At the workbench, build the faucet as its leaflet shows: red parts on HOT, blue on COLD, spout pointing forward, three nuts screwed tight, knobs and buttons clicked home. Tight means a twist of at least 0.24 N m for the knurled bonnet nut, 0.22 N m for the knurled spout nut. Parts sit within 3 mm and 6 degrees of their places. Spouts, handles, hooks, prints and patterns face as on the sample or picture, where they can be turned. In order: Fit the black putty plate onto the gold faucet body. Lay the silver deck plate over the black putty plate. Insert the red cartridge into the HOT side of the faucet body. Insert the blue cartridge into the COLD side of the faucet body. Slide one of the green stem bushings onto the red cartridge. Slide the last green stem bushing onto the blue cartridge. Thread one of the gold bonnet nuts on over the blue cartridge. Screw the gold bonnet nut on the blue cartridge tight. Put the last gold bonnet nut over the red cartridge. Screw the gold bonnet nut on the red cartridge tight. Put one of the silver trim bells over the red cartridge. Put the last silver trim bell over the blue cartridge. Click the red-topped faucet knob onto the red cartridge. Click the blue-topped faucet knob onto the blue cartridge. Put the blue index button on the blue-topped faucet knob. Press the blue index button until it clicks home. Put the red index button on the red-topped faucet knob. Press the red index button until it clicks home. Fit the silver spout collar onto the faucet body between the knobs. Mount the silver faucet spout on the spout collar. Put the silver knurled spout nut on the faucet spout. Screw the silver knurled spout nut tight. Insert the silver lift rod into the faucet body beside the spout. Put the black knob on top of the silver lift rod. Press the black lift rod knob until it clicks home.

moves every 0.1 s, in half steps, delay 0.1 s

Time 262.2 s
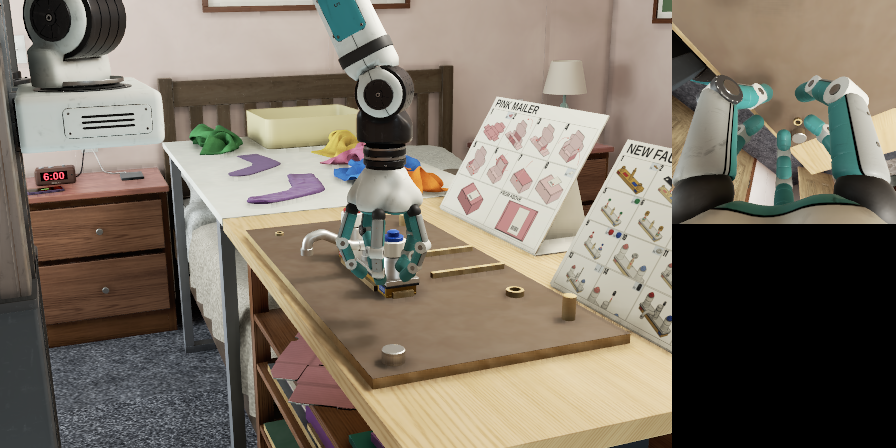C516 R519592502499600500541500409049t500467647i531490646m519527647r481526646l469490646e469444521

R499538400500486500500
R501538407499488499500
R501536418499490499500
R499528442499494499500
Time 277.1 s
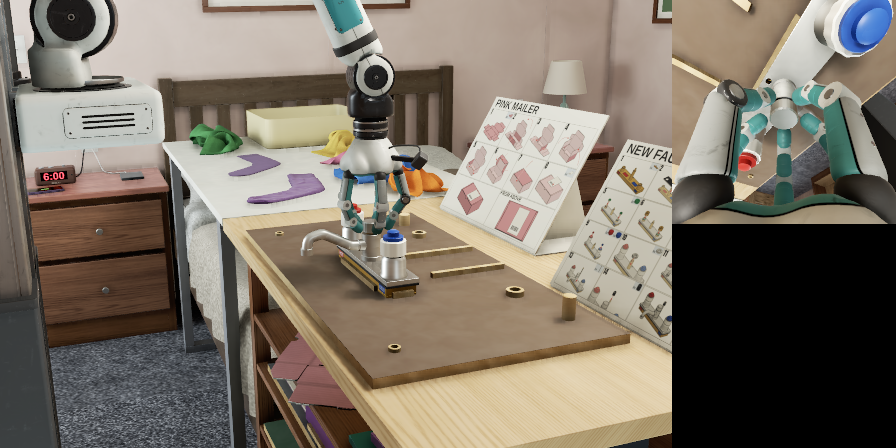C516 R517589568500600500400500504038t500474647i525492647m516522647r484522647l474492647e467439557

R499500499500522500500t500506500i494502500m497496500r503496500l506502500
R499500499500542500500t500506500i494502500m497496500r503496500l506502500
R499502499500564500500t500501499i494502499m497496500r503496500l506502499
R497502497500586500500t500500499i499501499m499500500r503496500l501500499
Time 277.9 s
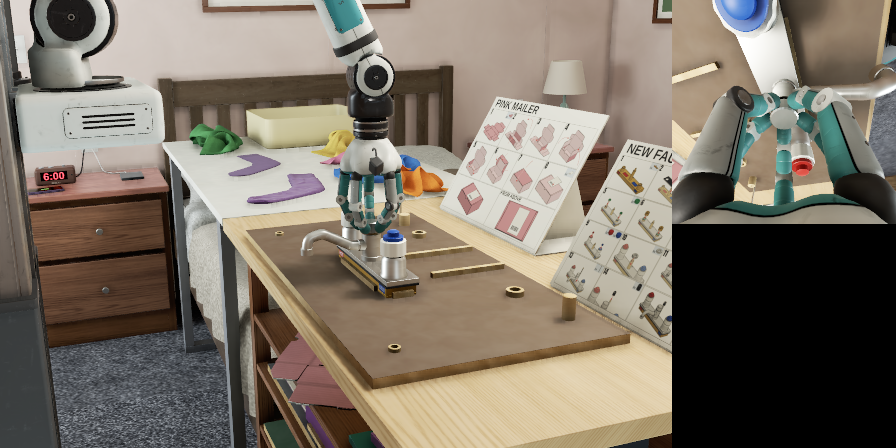C516 R517589568500600500455500589026t500480647i519493647m513517647r488517646l480494647e467439557

R499502499500608500500i483506491l517504491
R499500499500608500500m491487492
R499500499500608500500l517503491
R500502500500608500500
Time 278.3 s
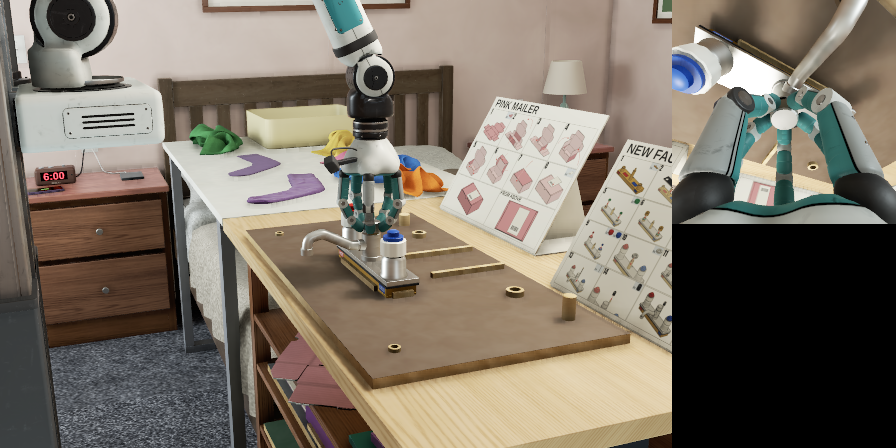C516 R517589568500600500532500595026t500480647i519493647m513517646r488517646l480495647e467439557

R500500500500610500500
R499500499500610500500
R500502497500608500500
R500500497500608500500
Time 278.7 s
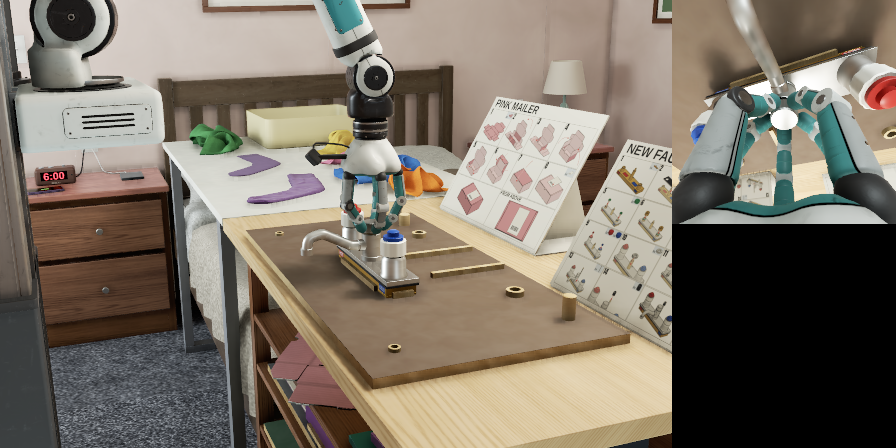C516 R517589568500600500590500543026t500480647i519493647m513517646r488517646l480494647e467439557

R500500497500608500500
R500502497500608500500
R500500497500608500500i484507490r508487492l517503491
R500500497499608499500
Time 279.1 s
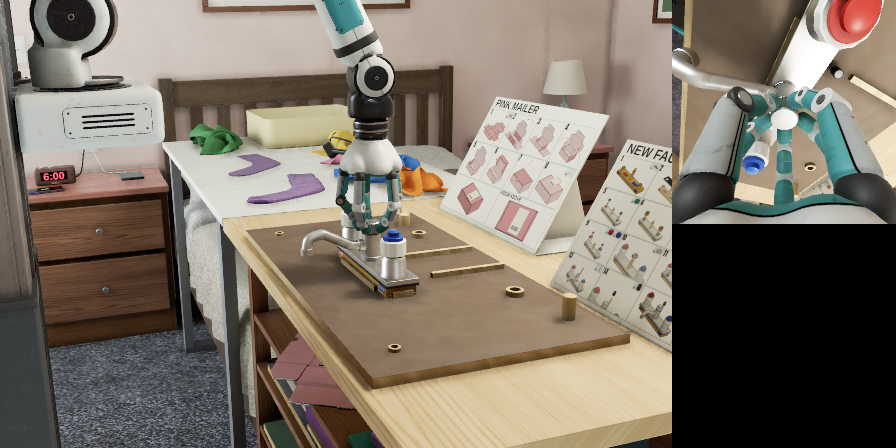C516 R517589568499600500594501466026t500480647i519493647m513517646r488517646l480494647e467439557

R500502497499608499500
R500500497501608499500
R500500497501608499500
R500500497500608500500
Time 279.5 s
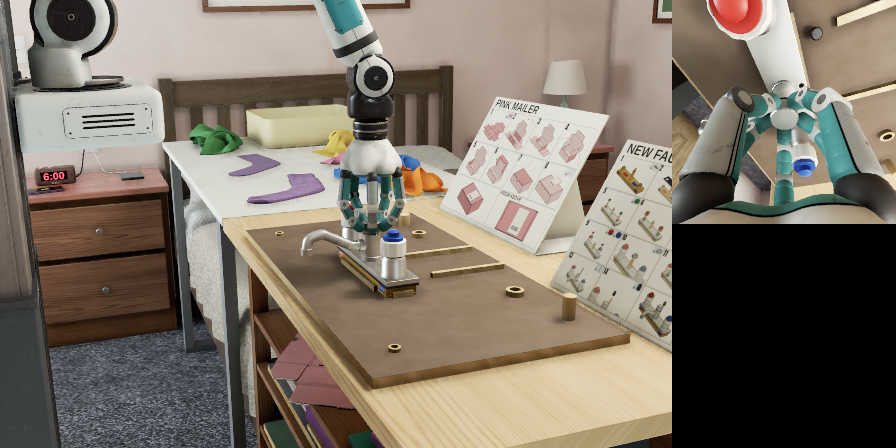C516 R517589568500600500532500405025t500480647i519493647m513517646r488517646l480494647e467439557

R500500497500608500500
R499500496500608500500
R499500496500608500500
R499500496500608500500
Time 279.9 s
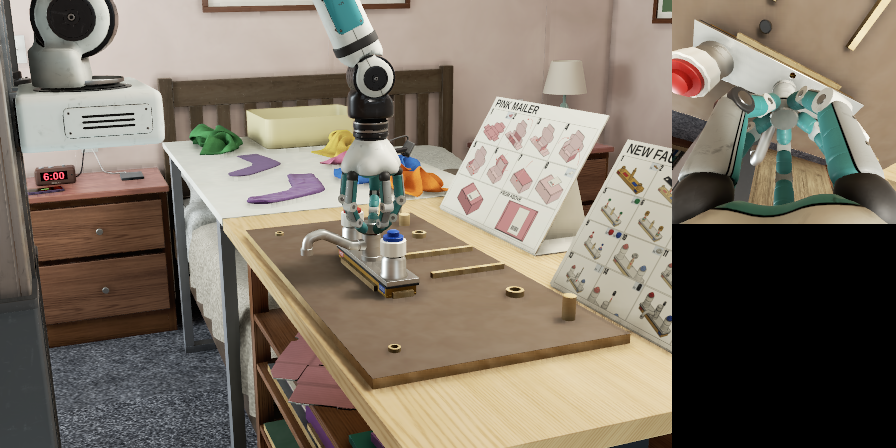C516 R517589568500600501464500407025t500480647i519493647m513517646r488517646l480494647e467439557

R499500496499608499500
R497500497499606501500
R497500497500578500500i485507491l517502491
R497500497500538500500
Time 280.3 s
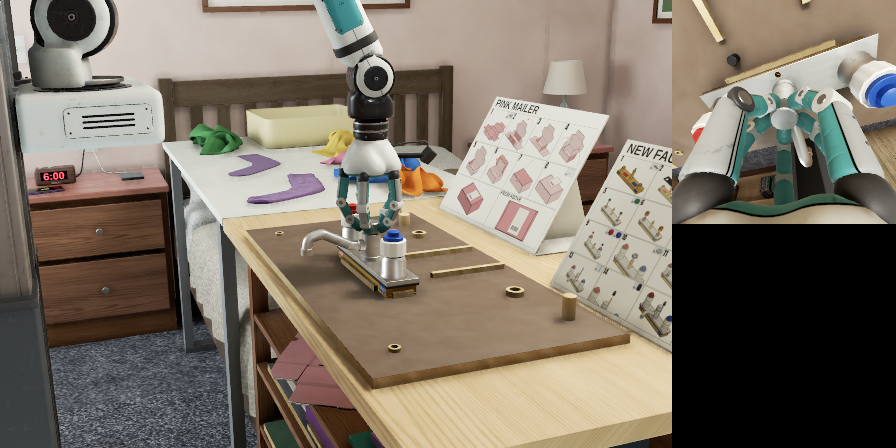C516 R517589568500600500412500453025t500480647i519493647m513517646r488517646l480494647e467439557

R497500497500512500500
hold
hold
R499500499500494500500t500508496i490505495m494492495r506492495l511502494
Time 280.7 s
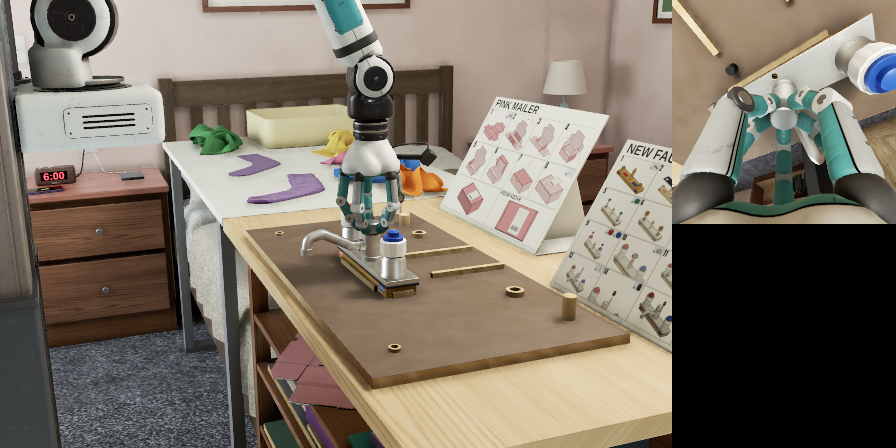C516 R517589568500600500409500458025t500480647i519493647m513517646r487517646l480494647e467439557

R499500499500488500500t500502499i497501499m499498499r501498499l503501499
R497500497500474500500t500499500i500499500m501500500r500501500l499500500
R497502497500456500500i501499500m501500500
R499502499500430500500t500499500m501500500r500501500
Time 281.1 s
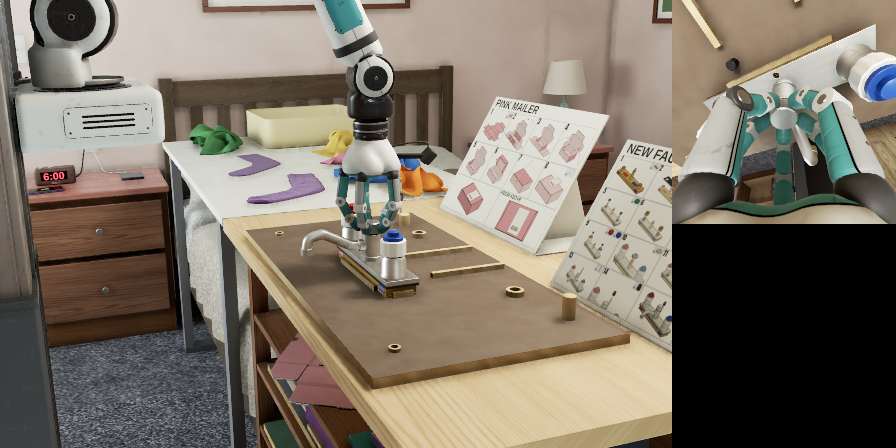C516 R517589568500600500419500441029t500478647i520493647m513518647r486518647l478493647e467439557

R499502499500406500500i501500500m501501500l500500499
R499502499500394500500t500497499i503499499m502503499r498503499l497499499
R499502499500392500500t500493499i506498499m504505499r497506499l494498499
R499500499500392500500m503504500r497505500l495498500
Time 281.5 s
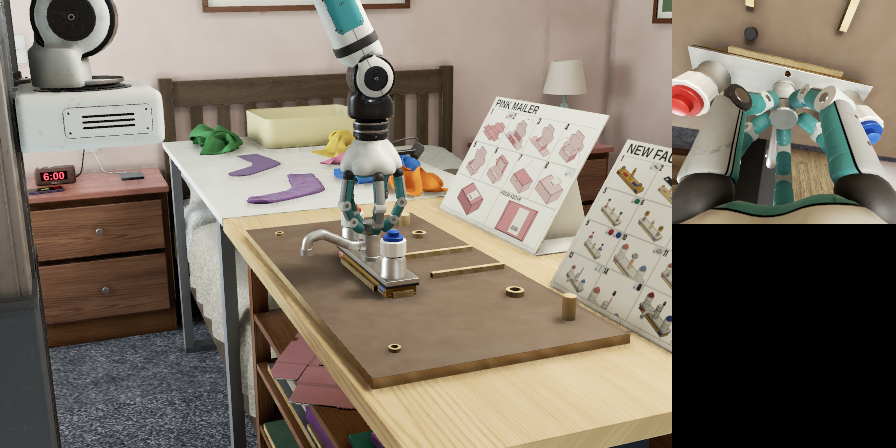C516 R517589568500600500479500402035t500475647i523492647m515521646r485520646l476492646e467439557

R499500499500392500500t500497500m501502501r498503501l497499500
R499500499500392500500i501500500r500500501
R499502499500392500500
R499502499501392499500
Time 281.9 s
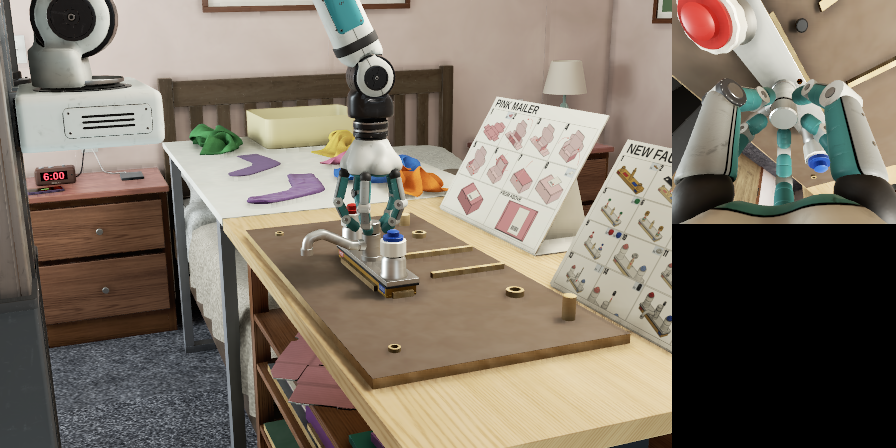C516 R517589568500600500555500417040t500472647i526491646m516523647r483523647l473491646e467439557

R497502497500392500500
R499500496500392500500
R500500497500392500500
R500500500500394500500
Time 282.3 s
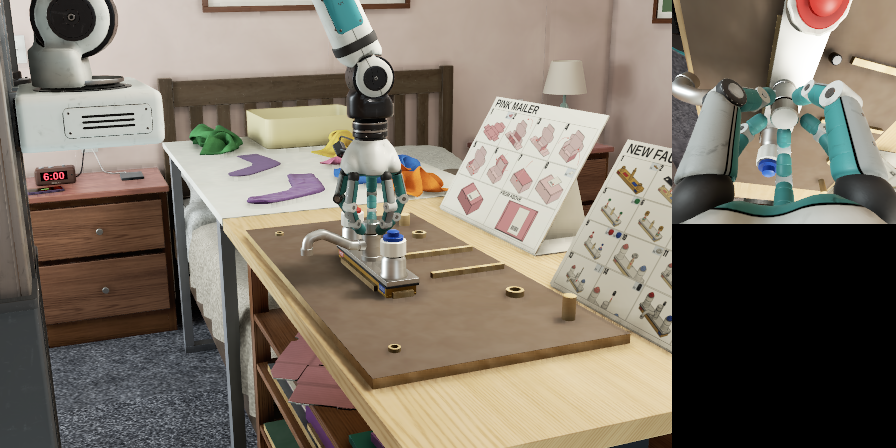C516 R517589568500600500598500481040t500472647i526491646m516523647r484523647l473491646e467439557

R500502500500392500500
R499502499500392500500
R497502497500392500500
R499500499500392500500
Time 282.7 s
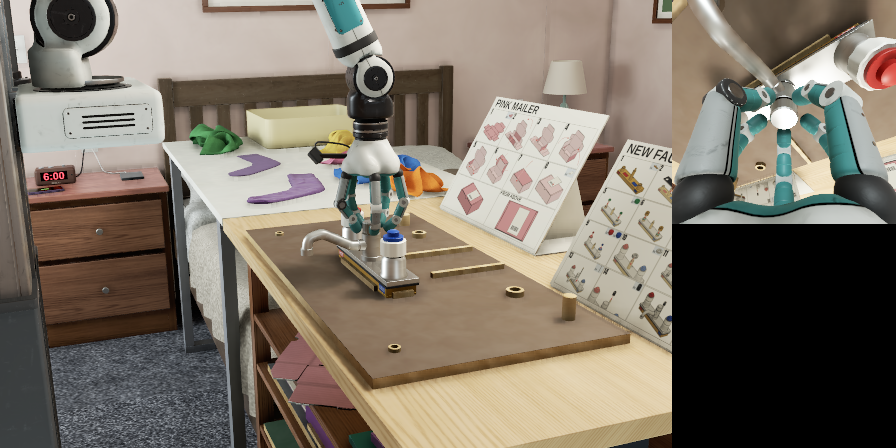C516 R517589568500600500582500557040t500472647i526491646m516523647r484523647l473491646e467439557

R499500499500392500500
R499502499500392500500
R499502499500392500500
R499502499500392500500
